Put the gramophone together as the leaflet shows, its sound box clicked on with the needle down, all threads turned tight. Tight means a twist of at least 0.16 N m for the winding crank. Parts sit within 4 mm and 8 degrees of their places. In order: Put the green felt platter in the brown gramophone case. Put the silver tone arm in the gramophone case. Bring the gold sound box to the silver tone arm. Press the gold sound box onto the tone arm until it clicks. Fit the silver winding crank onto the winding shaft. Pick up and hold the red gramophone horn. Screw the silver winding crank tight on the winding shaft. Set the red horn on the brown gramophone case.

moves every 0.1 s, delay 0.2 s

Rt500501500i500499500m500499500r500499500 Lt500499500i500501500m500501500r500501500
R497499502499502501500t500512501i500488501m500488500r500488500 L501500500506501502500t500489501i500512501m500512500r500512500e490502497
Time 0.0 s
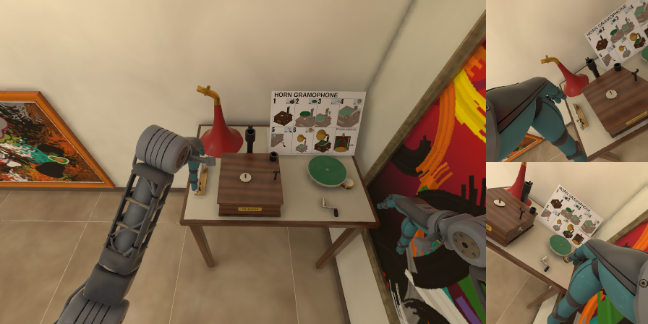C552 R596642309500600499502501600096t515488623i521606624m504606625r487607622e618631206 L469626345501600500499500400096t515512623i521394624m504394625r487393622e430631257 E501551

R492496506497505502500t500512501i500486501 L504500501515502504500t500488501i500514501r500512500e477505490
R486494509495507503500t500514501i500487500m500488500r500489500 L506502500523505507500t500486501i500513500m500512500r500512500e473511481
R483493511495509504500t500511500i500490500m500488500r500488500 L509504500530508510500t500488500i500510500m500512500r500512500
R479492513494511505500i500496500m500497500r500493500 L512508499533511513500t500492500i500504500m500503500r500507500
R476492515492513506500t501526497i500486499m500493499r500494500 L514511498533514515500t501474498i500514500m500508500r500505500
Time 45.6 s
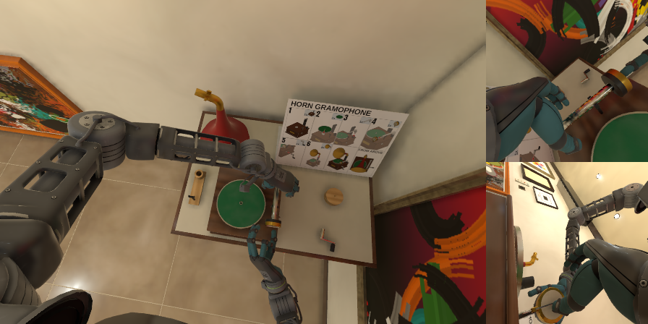C569 R519688263517500598427433513066t515506625i524587625m507587625r490540566e548643149 L533691298498600502404497528066t515494624i521413626m504412625r487413621e427610305 E524569

R512491490516473494500 L489469515505502487500
R513491493516472493500 L483470519507502483500
R514492495516471493500 L481472521508502480500e457487493
R514492496516471493500 L481473521508502480500
R516491498516471491500 L481474523509501481500
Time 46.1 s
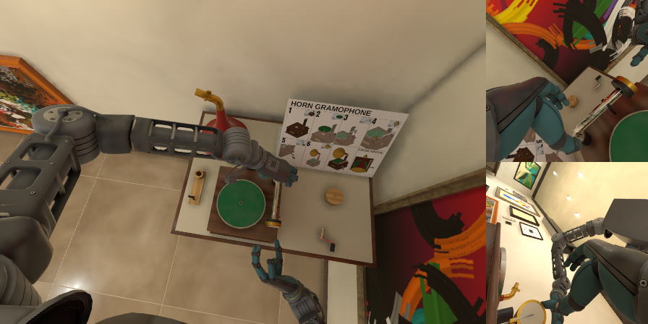C569 R521684253481479596424442472066t515506625i524587625m507587625r490540566e566643154 L529675304516598509406513531066t515494624i521413626m504412625r487413621e413604305 E524569

R516492499515472489500 L480478522511499481500
R518493501514472488500 L481483523512496482500
R517493502514473487500 L482488522513493485500
R517493504512475486500 L484492520513492488500
R516495504510478486500 L486495517512491490500e483525469
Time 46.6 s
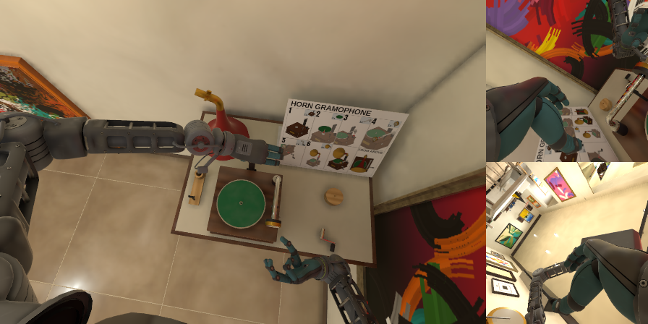C569 R529679250427464559448472419066t515506625i524587625m507587625r490540566e586641179 L519661319551581529415541535066t515494624i521413626m504412625r487413621e390603294 E524569

R517495505511478485500e521486533 L486498517513490491500e487528467
R518495506512477483500e527478538 L486499518514488492500e492532463
R519495507513477481500e529471540 L486500520515485494500
R519497506513477480500e528467538 L485502520515483497500
R519498506513478479500e525465536 L486504520514483499500
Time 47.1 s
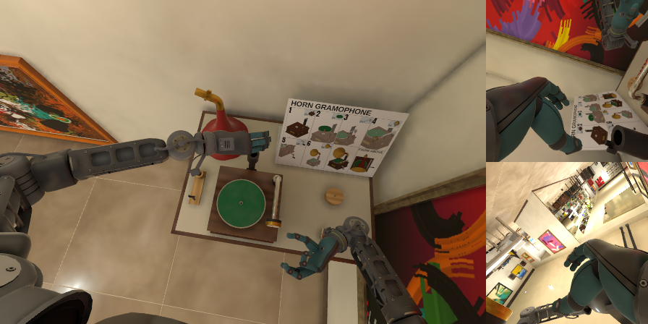C569 R537677251403482514485502401066t515506625i524587625m507587625r490540566e599631198 L511658330555561557417548528066t515494624i521413626m504412625r487413621e384618275 E524569

R519499507513480477500e521467529 L487504519513482501500e503511488
R520500507514481477500e517469523 L489505518512482503500
R518502507515482476500e514471519 L488507519512482505500
R519505507516483476500e511476514 L490510518511482506500
R520510507516485476500e508481510 L490513516509482507500
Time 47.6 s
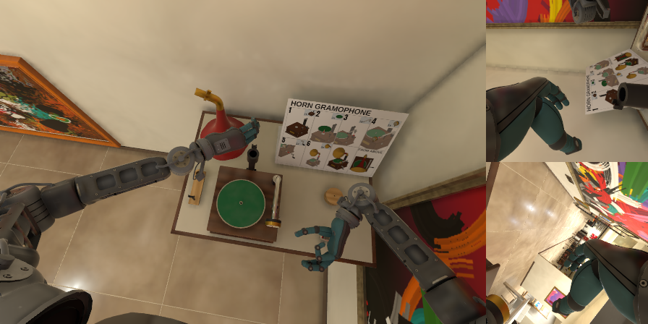C569 R547678252404519479525523406066t515506625i524587625m507587625r490540566e608617211 L504659341534545583411543513066t515494624i521413626m504412625r487413621e385624269 E524569

R521515508517486476500 L490515517508482509500
R521520508518486476500 L491516517508482511500
R522526508519487476500 L492518517506482511500
R523532509520488476500 L492520516505482512500
R525537510521488476500 L492520516505483512500
